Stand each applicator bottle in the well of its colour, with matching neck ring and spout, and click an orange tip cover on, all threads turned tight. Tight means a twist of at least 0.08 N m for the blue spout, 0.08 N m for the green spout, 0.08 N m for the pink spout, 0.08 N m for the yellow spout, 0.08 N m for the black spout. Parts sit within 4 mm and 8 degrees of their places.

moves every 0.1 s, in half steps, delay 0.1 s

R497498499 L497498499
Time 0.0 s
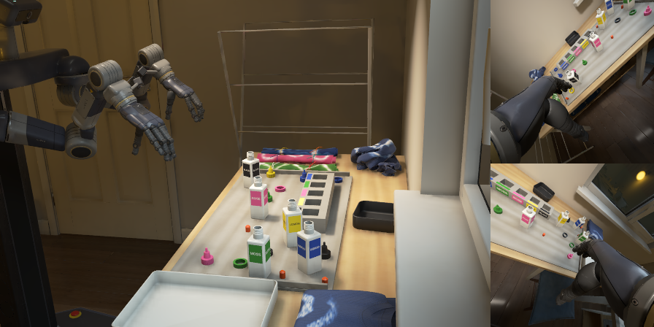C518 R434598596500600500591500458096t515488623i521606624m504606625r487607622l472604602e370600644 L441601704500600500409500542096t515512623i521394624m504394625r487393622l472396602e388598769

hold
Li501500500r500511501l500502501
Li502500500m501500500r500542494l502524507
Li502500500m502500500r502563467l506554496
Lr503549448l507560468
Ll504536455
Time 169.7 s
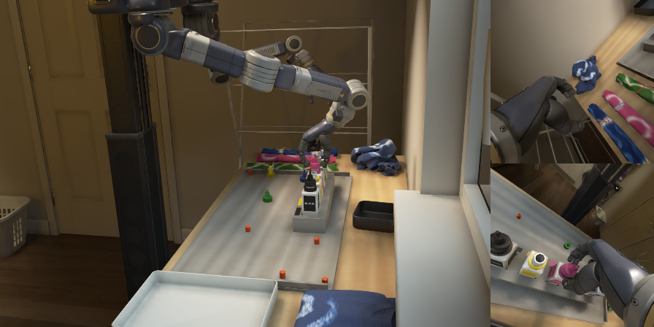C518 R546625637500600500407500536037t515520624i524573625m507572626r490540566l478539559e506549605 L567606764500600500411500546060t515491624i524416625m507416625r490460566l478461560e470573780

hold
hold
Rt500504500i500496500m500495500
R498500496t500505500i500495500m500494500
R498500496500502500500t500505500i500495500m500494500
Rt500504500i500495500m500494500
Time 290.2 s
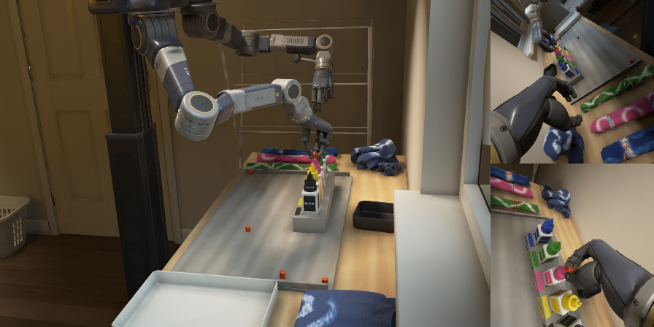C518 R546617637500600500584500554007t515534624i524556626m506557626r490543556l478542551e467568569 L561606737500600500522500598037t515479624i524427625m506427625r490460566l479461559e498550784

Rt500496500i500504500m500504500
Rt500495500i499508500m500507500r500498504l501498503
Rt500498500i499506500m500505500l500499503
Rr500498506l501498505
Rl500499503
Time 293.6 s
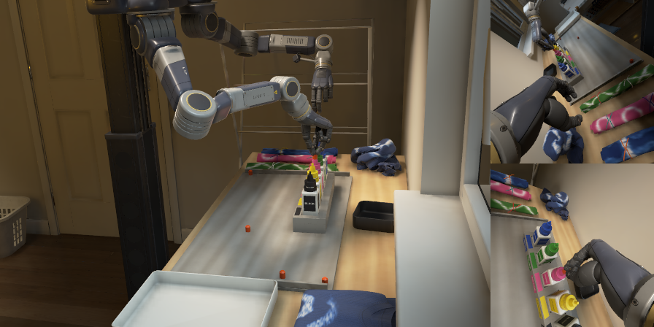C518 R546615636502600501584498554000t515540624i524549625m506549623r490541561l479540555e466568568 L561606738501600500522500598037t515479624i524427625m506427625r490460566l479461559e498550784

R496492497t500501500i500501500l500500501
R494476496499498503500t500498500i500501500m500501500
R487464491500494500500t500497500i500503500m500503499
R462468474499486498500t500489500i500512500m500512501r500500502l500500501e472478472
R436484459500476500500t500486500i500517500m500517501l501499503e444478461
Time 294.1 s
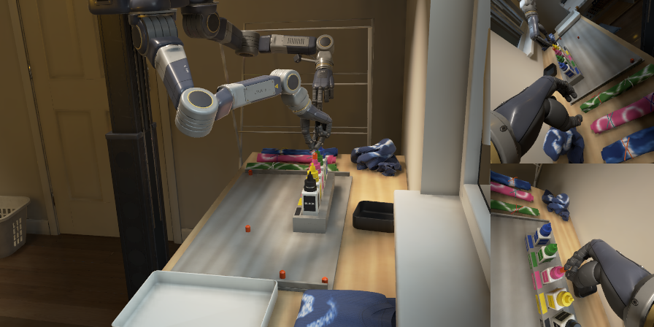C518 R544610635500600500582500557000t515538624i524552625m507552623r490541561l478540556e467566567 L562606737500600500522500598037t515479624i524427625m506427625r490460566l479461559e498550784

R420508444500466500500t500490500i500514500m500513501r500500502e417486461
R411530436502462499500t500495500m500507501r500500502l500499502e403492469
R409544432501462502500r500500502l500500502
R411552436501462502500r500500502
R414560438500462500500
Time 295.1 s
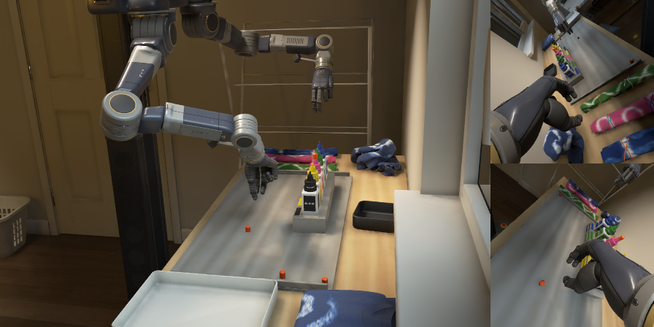C518 R500635603500600500531500595028t515525624i524568625m507568625r490540566l479539560e424564560 L561606737500600500522500598037t515479624i524427625m506427625r490460566l479461559e498550784

R465572475500484500500
R486552489
R496528500
hold
hold
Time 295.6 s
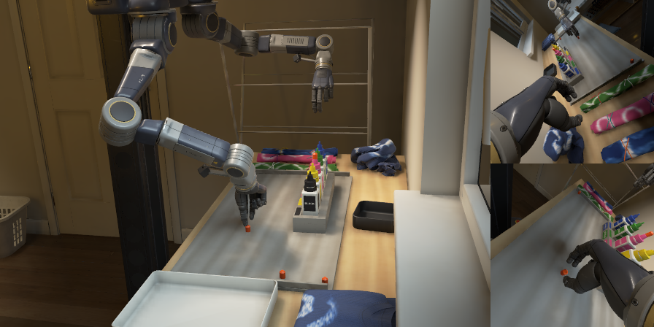C518 R493650599500600501522499598028t515525624i524568625m507568625r490540566l479539560e422568563 L561606737500600500522500598037t515479624i524427625m506427625r490460566l479461559e498550784

hold
hold
R500512500498500501500t500504500i499496500m500496500
R502526499t500505500i499495500m500495500
R500528500i500495500m500495500
R500522500t500504500i500495500m500495500
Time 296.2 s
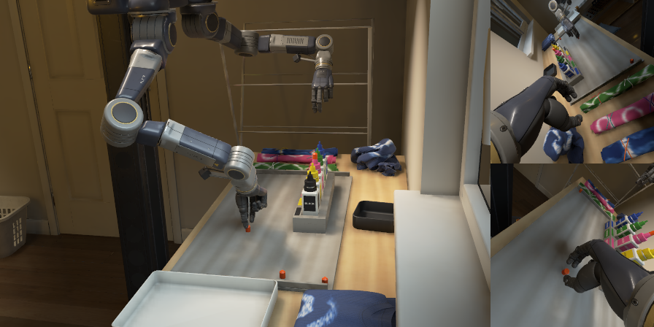C518 R494653599500600500522500598021t515529624i524565625m507565625r490540566l479539560e423569564 L561606737500600500522500598037t515479624i524427625m506427625r490460566l479461559e498550784

R498516501t500504500i500495500m500495500
R498508501t500504500i500494500m500495500
Rt500504500i500494500m500494500
R497500499t500504500i500494500m500494500
Rt500501499i500498499m500499499
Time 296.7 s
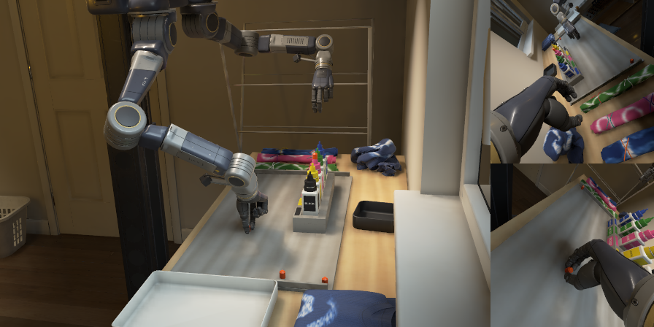C518 R494656599500600500522500598009t515534624i524557626m507557626r490540566l479539560e424571565 L561606737500600500522500598037t515479624i524427625m506427625r490460566l479461559e498550784

Rt501506498i499497498m499499498r500500499l500500499
Rt501511497i499496498m499497498r500500497l500500497
R498498501t501512496i498494498m499495498l501500497
R498480501r500500497
R502458504i498493498m500495498r500500497l501501498
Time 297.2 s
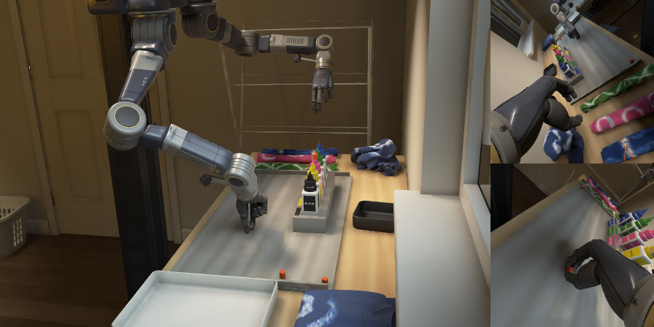C518 R494657598500600500522500598006t515535624i524556625m506556625r490540564l479539558e424571565 L561606737500600500522500598037t515479624i524427625m506427625r490460566l479461559e498550784

R520438521t500509497l500500498e514476479
R539424541r500500497l500500498e535476476
R555420555r500500497l500500498e553482480
R564422564e568486483
R567426569r499501498l500501498
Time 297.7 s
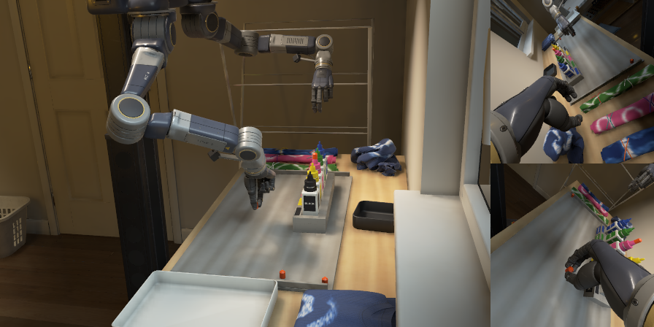C518 R502639606500600500522500598005t515536624i523556626m506555625r491540559l479540554e429566560 L561606737500600500522500598037t515479624i524427625m506427625r490460566l479461559e498550784

R570432570
R571436574
R571440574r500501499l500501499e604482510
R574444574e607476517
R578448577e608478530
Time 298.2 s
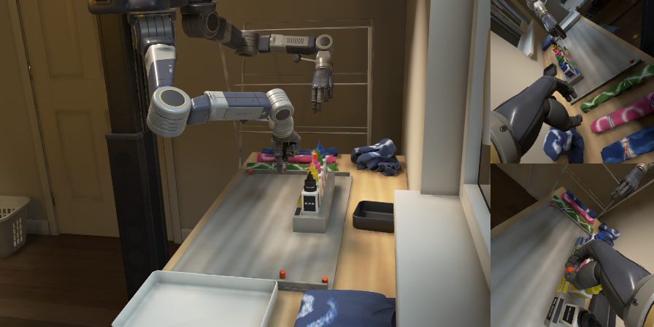C518 R520622624499600499521501598005t515536624i523556626m506555625r490541557l478541552e455562559 L561606737500600500522500598037t515479624i524427625m506427625r490460566l479461559e498550784

R577454580r500502499l500500499e607478542
R577462580e601478552
R574476574e588482558
R563492567e573488559
R541512544
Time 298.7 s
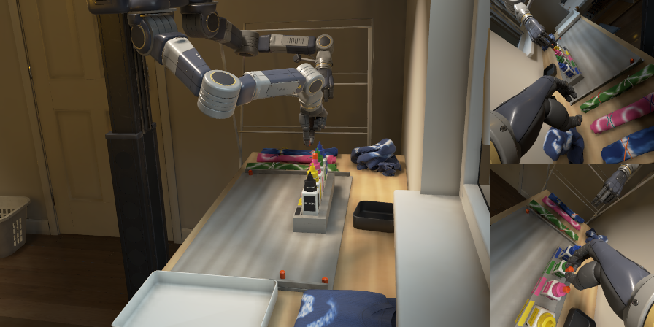C518 R544610648499600499522501598004t515536624i523556626m506555625r490543556l478542551e483556571 L561606737500600500522500598037t515479624i524427625m506427625r490460566l479461559e498550784

R519524520
R505518504
hold
Rt499509497
R496500497
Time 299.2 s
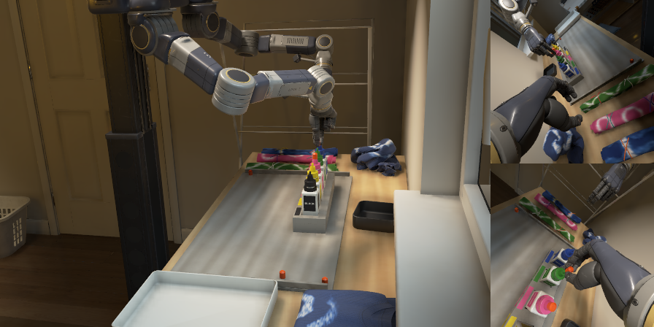C518 R550613654499600500522500598004t515536624i523556626m506555625r490543556l478542551e489556578 L561606737500600500522500598037t515479624i524427625m506427625r490460566l479461559e498550784

hold
hold
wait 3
R496498497
hold
hold
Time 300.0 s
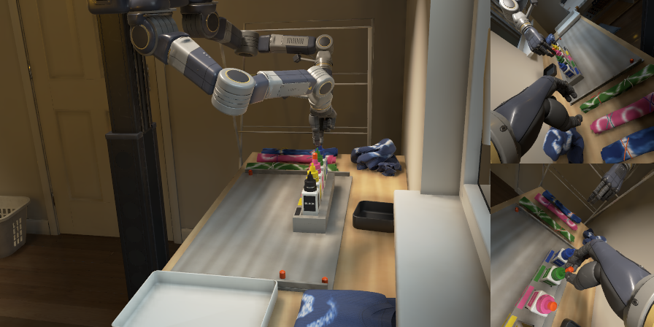C518 R550613654500600500522500598004t515536623i523555626m506555625r490543556l478542551e489557578 L561606737500600500522500598037t515479624i524427625m506427625r490460566l479461559e498550784

hold
R496502497
R495506498
R495510498
R497510499
R497508499
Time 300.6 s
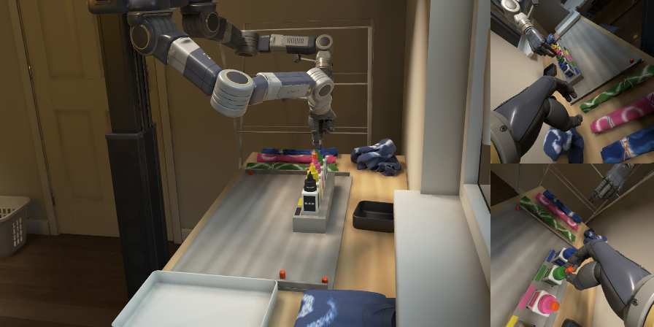C518 R550615654500600500522500598004t515536623i523555626m506555625r490543556l478542551e488557578 L561606737500600500522500598037t515479624i524427625m506427625r490460566l479461559e498550784

R497510499
R497512499
R497514499
Rm500498500
R496510497500498500500
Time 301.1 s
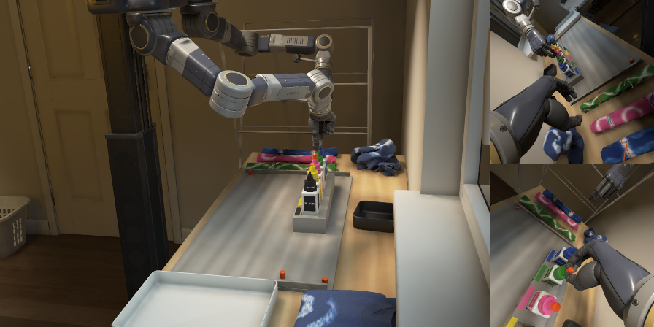C518 R550616654500600500522500598004t514534624i523554625m506553624r490543556l478542551e488558579 L561606737501600500522500598037t515479624i524427625m506427625r490460566l479461559e498550784

R496510497
hold
hold
R497502499
R497494499
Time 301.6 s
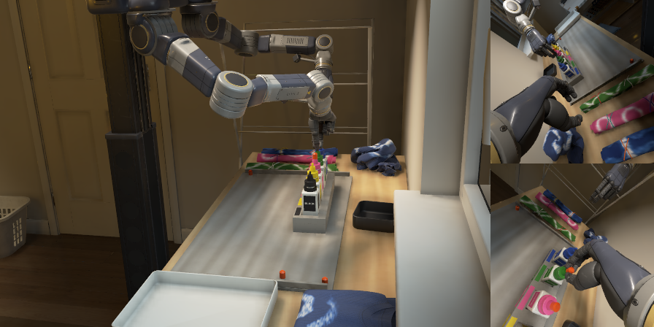C518 R550616654500600500521500598005t514534624i523554625m506554624r490543556l478542551e488558579 L561606737500600500522500598037t515479624i524427625m506427625r490460566l479461559e498550784

R497482499
R497474499
R495480498m500496498
R495490498
hold
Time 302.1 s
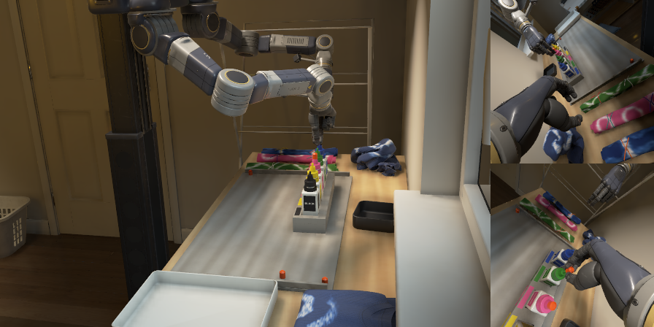C518 R550612654500600500521500598005t514535623i523555625m506555626r490543556l478542551e488557578 L561606737500600500522500598037t515479624i524427625m506427625r490460566l479461559e498550784

hold
hold
hold
R497504499500502500500
R496508502
R496512502e504500503
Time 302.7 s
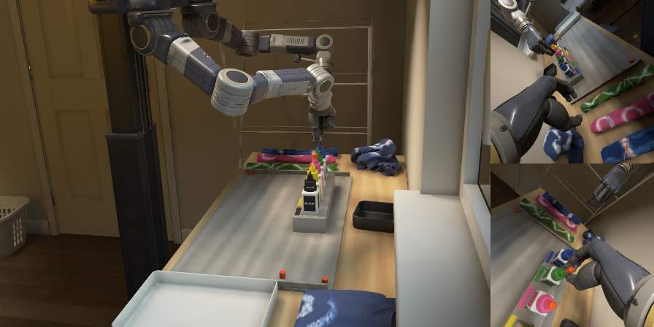C518 R550612654500600500521500598005t514535623i523555625m506555625r490543556l478542551e488557578 L561606737500600500522500598037t515479624i524427625m506427625r490460566l479461559e498550784

R497514499
R498514496
R497514499
R497512499
R497508499
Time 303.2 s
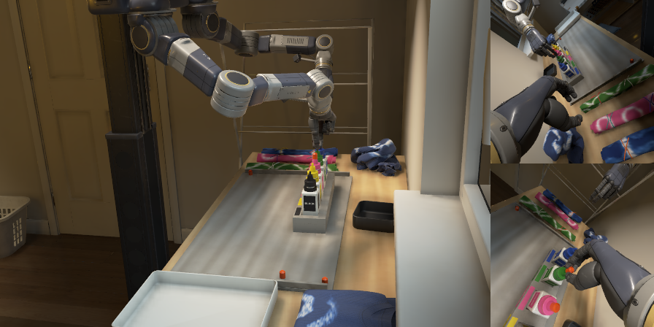C518 R550616654500600500522500598005t514535623i523555625m506555625r490543556l478542551e488558578 L561606737500600500522500598037t515479624i524427625m506427625r490460566l479461559e498550784

R496504497
hold
Rt502510498
hold
Rt501507498i499496498
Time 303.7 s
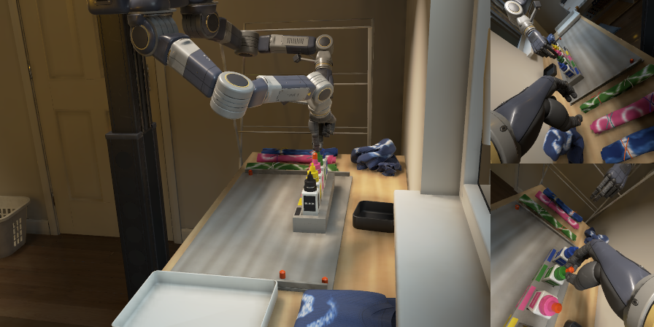C518 R550618654500600500522500598005t514535624i523555625m506555625r490543556l478542551e488559579 L561606737500600500522500598037t515479624i524427625m506427625r490460566l479461559e498550784

R497498499t500502499i500498499m500499499
Rt499499499i500501500m500501500
Rt499498499i500502500m500502500
R497498499t499497500i500503500m500503500
Rt500496500i500504500m500504500
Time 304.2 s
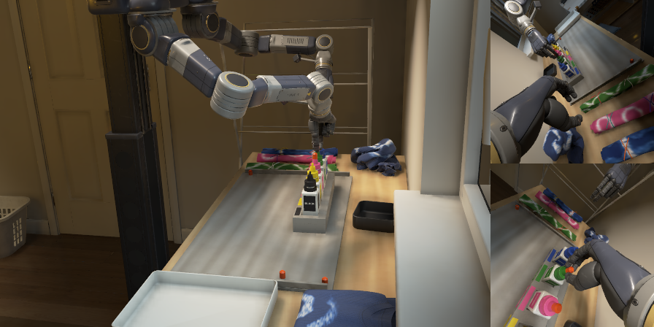C518 R550617654500600500522500598008t514534623i524557626m506556626r490543556l478542551e488559579 L561606737500600500522500598037t515479624i524427625m506427625r490460566l479461559e498550784

Rt501496501i500507500m500507500r500498504l501499504
Rt501499501i500505500r500499504l500499503
Rm500503500r500498507l501498506
Rl500500503
Rr500499505l500500503
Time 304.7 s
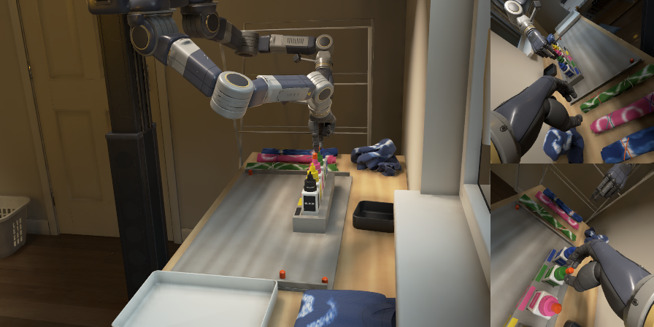C518 R550617654500600500522500598019t514530624i524563625m506564625r490541561l478540555e488559579 L561606737500600500522500598037t515479624i524427625m506427625r490460566l479461559e498550784

R497498499r500500502l500500502
R497494499t500499500r500500502
R497488499
R498480496l501500501
R499478494
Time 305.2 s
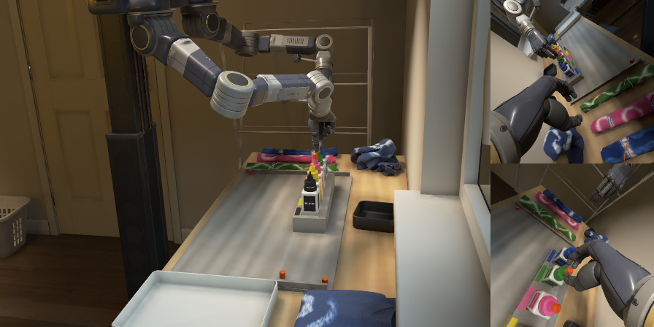C518 R550616655500600500522500598019t515530625i524564625m506564625r490540566l478540559e488558579 L561606737500600500522500598037t515479624i524427625m506427625r490460566l479461559e498550784

R501480493l500499501
R501488493
hold
hold
hold
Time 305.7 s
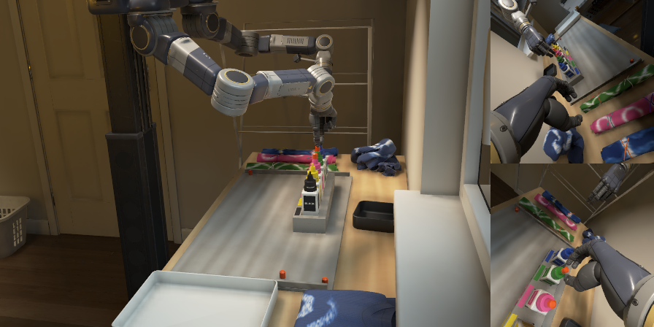C518 R550612653500600500522500598019t514529625i524564625m506564625r490540566l478539560e489557578 L561606737500600500522500598037t515479624i524427625m506427625r490460566l479461559e498550784

hold
Rt501506500i500495500m500495500
R496500500
R496502500t500506500i500494500m500495500
R497502499t500505500i500494500m500495500
Rt500505500i500494500m500495500
R497502499t500505500i500494500m500494500
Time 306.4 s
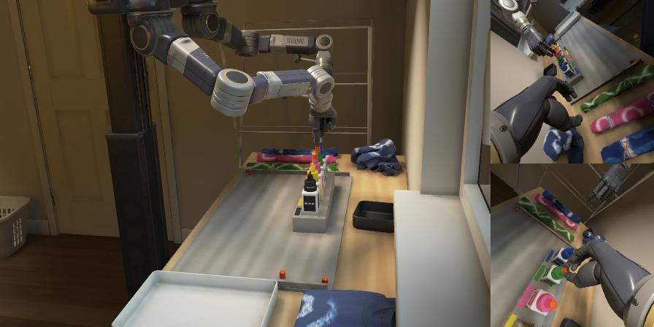C518 R550613654500600500522500598006t515536625i524557626m506558626r490540566l478539560e488557578 L561606737500600500522500598037t515479624i524427625m506427625r490460566l479461559e498550784

R497506499t500505500m500495500
R497510499t500505499i499496499m500497499r500500499l501500499
R496512497t501508497i499495498m500496498r500500497l501501498
R496518497l501500497
R496524497t501508497i499495498m500498499r500500497l500500497e500504504
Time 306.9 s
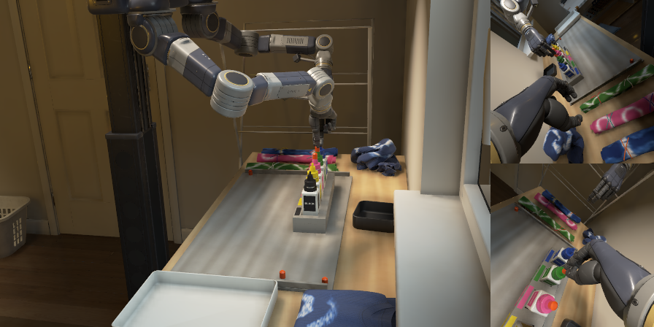C518 R550614654500600500522500598000t515542624i524551626m506550624r490540564l479539558e488558578 L561606738501600500522500598037t515479624i524427625m506427625r490460566l479461559e498550784

R496528497r500500497l500500498
Rl500501498
R495526496
Rr500501499l500501499
hold
R495524496t501506498i499497499
R496510497t500502500i500499500
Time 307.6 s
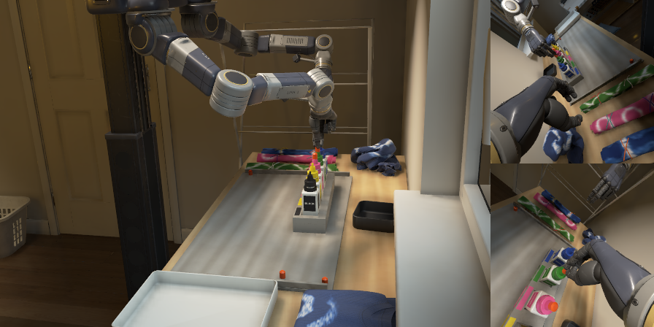C518 R550615654501600501522499597000t515541624i524551626m506549624r490541561l479540555e489558579 L561606737501600500522500598037t515479624i524427625m506427625r490460566l479461559e498550784

R497494499t500499500i500501500m500501500r500499501
R495476496499500498500t500498500i500503500m500502500
R491462482499504498500t500497500i501506501m500503500
R480460447500514500500t500490500i500511500m500510501r500500502l500500502e468482456
R470468414500522500500t500486500i500511499m500516501e441488438
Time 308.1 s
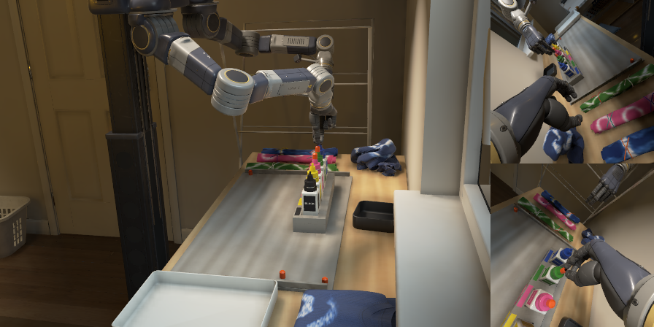C518 R550610653500600500523500597000t515539624i525554626m506552624r491540561l479540554e488556576 L562606738500600500522500598037t515479624i524427625m506427625r490460566l479461559e498550784

R464482390502526499500i499512500r500501503e422498435
R462498382500528500500i499507500r500500502l500500502e409506441
R462510382500530500500m500503500r500500502e404510453
R463514384500528500500e405510463
R462520382499528503500r499500501l501499502e408510473
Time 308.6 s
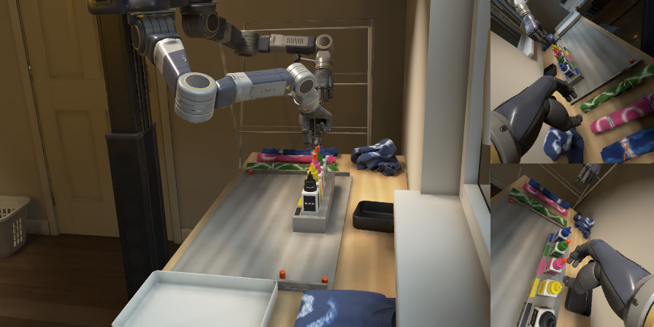C518 R541607624501600500547499588027t515526624i524568625m506568625r491540565l478540558e465556560 L561606737500600500522500598037t515479624i524427625m506427625r490460566l479461559e498550784

R462524382499528503500e410512483
R463528384500528500500r500500501l500499501e415512492
R464530386500530500500e422510497
R464532386498530501500e432510503
R464534386498528501500e441512508
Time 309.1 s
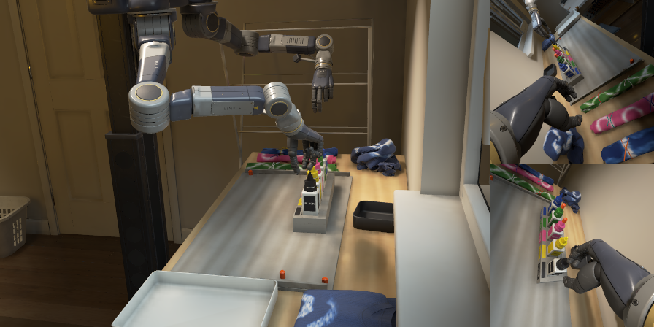C518 R531614592501600500569499572028t515525624i524568625m506568625r490540566l478539559e440559556 L561606737500600500522500598037t515479624i524427625m506427625r490460566l479461559e498550784

R465538388500528500500e449512510
R465542388500528500500e461514511
R464544390498526501500e471514513
R465548392498526501500e481514512
R466552394500528500500e492516511
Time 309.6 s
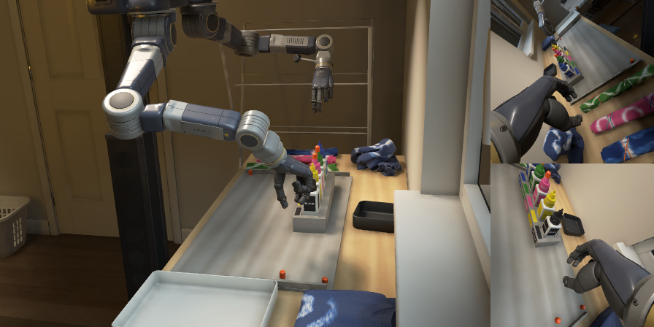C518 R522625561500600500586500551028t515525624i524568625m506568625r490540566l478539559e426563559 L561606737500600500522500598037t515479624i524427625m506427625r490460566l479461559e498550784

R468558397500526500500e502518513
R471568413497522499500e514520511
R478572435497516499500
R488564463498510501500
R495550489
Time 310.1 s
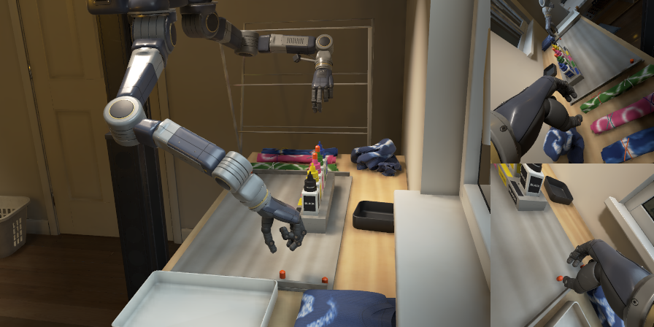C518 R514643535500600500595500531028t515525624i524568625m506568625r490540566l478539559e427568562 L561606737501600500522500598037t515479624i524427625m506427625r490460566l479461559e498550784

R498528501
hold
hold
hold
hold
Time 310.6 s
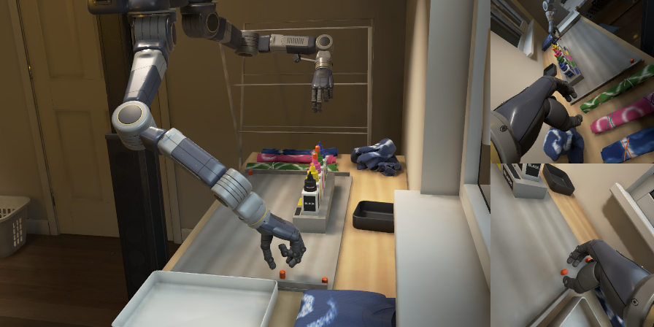C518 R514650534500600499596500530028t515525624i524568625m506568625r490540566l478539559e431571564 L561606737500600500522500598037t515479624i524427625m506427625r490460566l479461559e498550784

hold
hold
R501498502
hold
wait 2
R499512503502500499500t500505500i500495500m500496500
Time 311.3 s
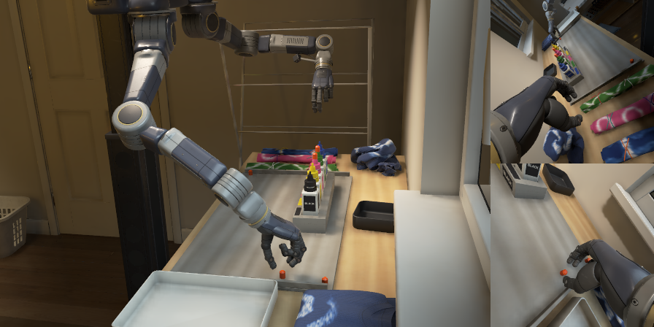C518 R514650534500600499595500530028t515525624i524568625m506568625r490540566l478539559e431571564 L561606737500600500522500598037t515479624i524427625m506427625r490460566l479461559e498550784

R499526503
R498528501t500505500i500495500m500496500
R498522501t500504500i500495500m500496500
R498514501t500504500i500495500m500496500
R498508501t500504500i500495500m500496500
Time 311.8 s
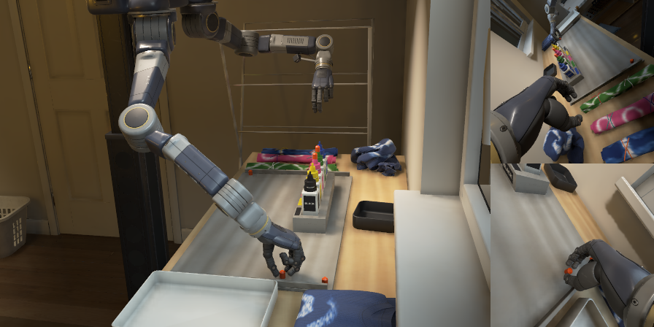C518 R514655534500600500595500530017t515531624i524562626m506563625r490540566l478539559e434573565 L561606737500600500522500598037t515479624i524427625m506427625r490460566l479461559e498550784

Rt500504500i500494500m500496500
Rt500504500i500494500m500496500
Rt500505500i500494500m500496501
Rt500503499i499498499m500500499
Rt500507497i499497498m500498498r500500499l501500499
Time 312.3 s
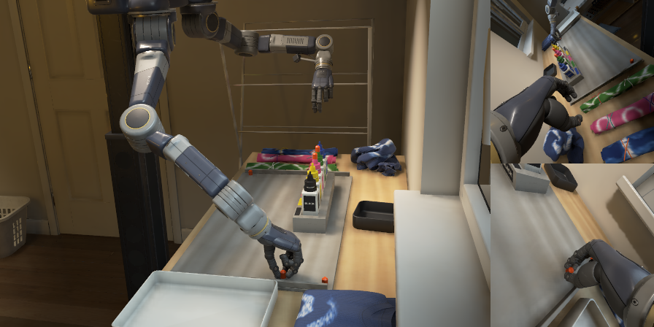C518 R514656534500600500595500530006t515535625i524554626m506558626r490540566l478539559e435573565 L561606737500600500522500598037t515479624i524427625m506427625r490460566l479461559e498550784

R497496499t501511496i498495498m500496498r500500497l501500497
R500476500t502512496i499494498m500495498
R502454508r500500497l501500497e478482487
R510434537m500494497r500500497e461478486
R518422567r500500497l500500498e456478489
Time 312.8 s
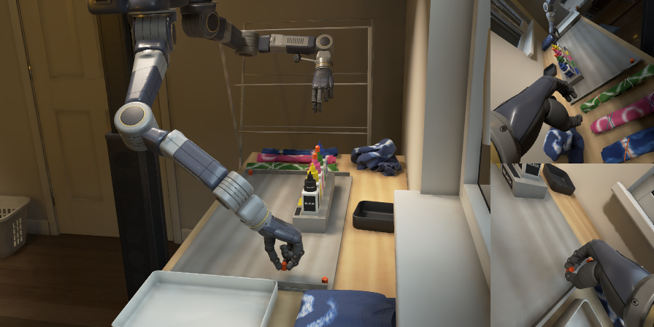C518 R515652535500600500595500530004t515537624i524554626m506558625r490540563l479539556e432572564 L561606737500600500522500598037t515479624i524427625m506427625r490460566l479461559e498550784

R527418587r500500497l500500498e463478490
R531422601e478476487
R535428608m499495498r500501497l500501498e493476486
R535432608e508478485
R534436611e521482485
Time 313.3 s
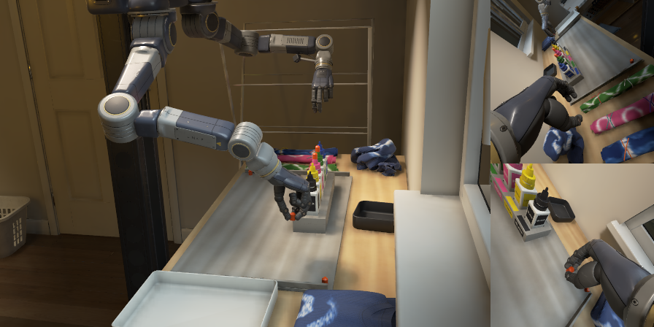C518 R523629561500600499595500530004t515537624i524554626m506558625r491540558l479540553e423565561 L561606737500600500522500598037t515479624i524427625m506427625r490460566l479461559e498550784

R535440612502500499500i498494498r499501499l500501499e533488485
R537446616e548496489
R537450616e560502494
R536454619r500501499l500501499e572506501
R536462619e583510509
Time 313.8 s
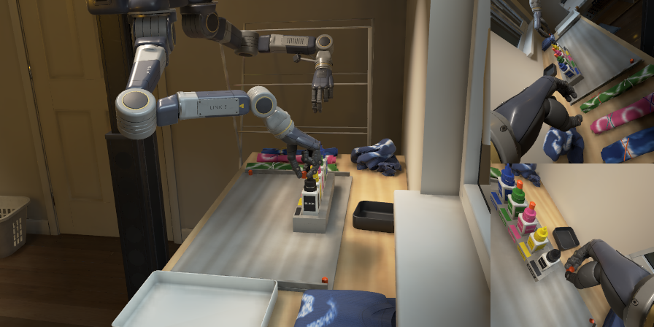C518 R534614593500600500595500530004t515537624i524554626m506558625r490541557l478541552e433563558 L561606737500600500522500598037t515479624i524427625m506427625r490460566l479461559e498550784

R535476612e586516519
R532492603502500499500e581520526
R521512572e555520524
R508526538
R500518513
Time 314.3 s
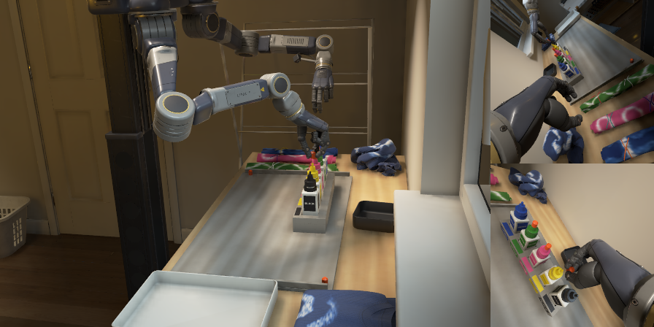C518 R542612618500600500595500530004t515537624i524554626m506558625r490542556l478542551e454567562 L561606738500600500522500598037t515479624i524427625m506427625r490460566l479461559e498550784

hold
R496500497
hold
hold
hold
hold
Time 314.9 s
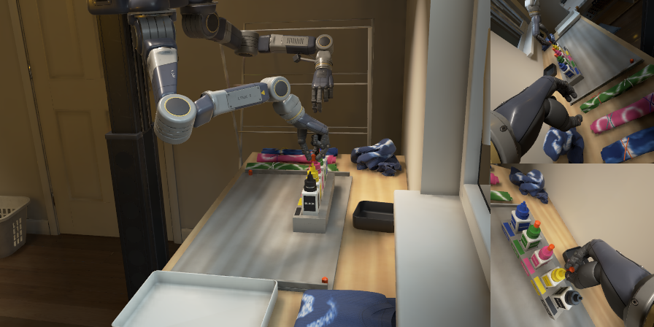C518 R542613619501600500595499530004t515537624i524554626m506558625r490542556l478542551e454568564 L561606737500600500522500598037t515479624i524427625m506427625r490460566l479461559e498550784

hold
R496498497
hold
Rt501509497i498494497r500501499
R497500499
hold
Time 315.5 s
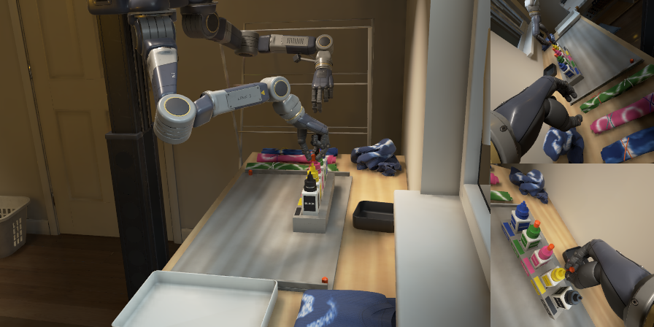C518 R542613619501600501595499530004t515537624i524553625m506558625r490542556l478542551e454568563 L561606737500600500522500598037t515479624i524427625m506427625r490460566l479461559e498550784

hold
R496502502
R496506502498500501500
R496508500
R497510499
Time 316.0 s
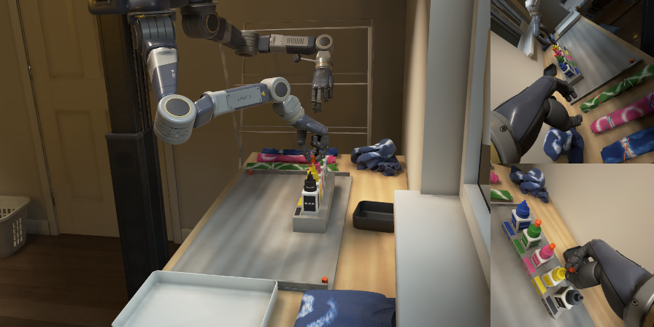C518 R542614619500600500595500530004t515537624i523553625m506558625r490543556l478542551e454569564 L561606737500600500522500598037t515479624i524427625m506427625r490460566l479461559e498550784

R497510499
R497510499
R497508499
R497506499
R497504499
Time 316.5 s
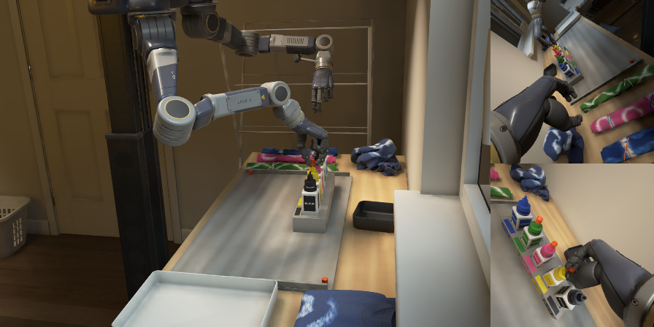C518 R542617619500600500595500530004t515537624i523553625m506558625r490543556l478542551e454570564 L561606737500600500522500598037t515479624i524427625m506427625r490460566l479461559e498550784

hold
hold
Rt501507498i499496499m500496498
Rt500502499i500499499m500499499
R497498499t500499500i500501500m500501500
Rt500498500i500502500m500502500
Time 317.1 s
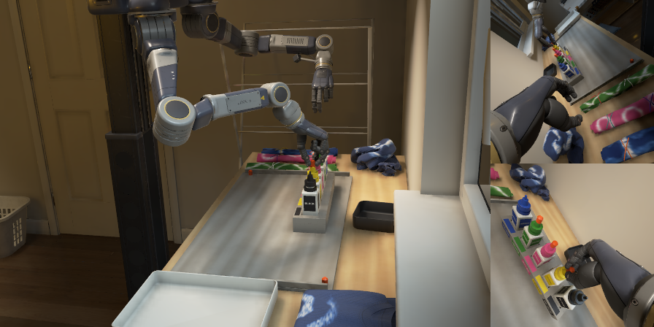C518 R542618619500600500595500530005t515536624i523554625m506558625r490543556l478542551e453570565 L561606737500600500522500598037t515479624i524427625m506427625r490460566l479461559e498550784

Rt500497500i500503500m500503500
Rt500496500i500504500m500504500
Rt500496500i500507500m500504500r500499504l500498504
Ri500506500l500499503
Rr500498506l501498505
